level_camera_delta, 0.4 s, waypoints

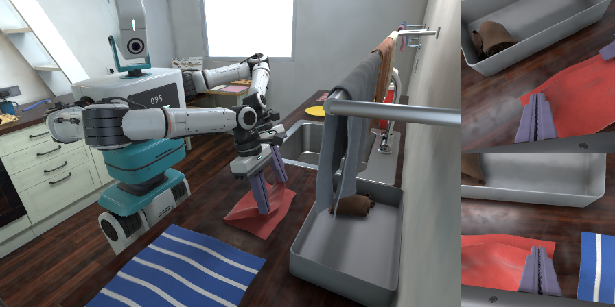R 65 464 595, 20 97 -14, -58 0 -81, 2. L 140 464 748, 30 87 -40, -80 0 -61, 2. Base. Camera 1444, -3 44 90, 100 6 0

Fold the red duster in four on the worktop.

R513533489500503500498 L510532490498501498498 B500500500
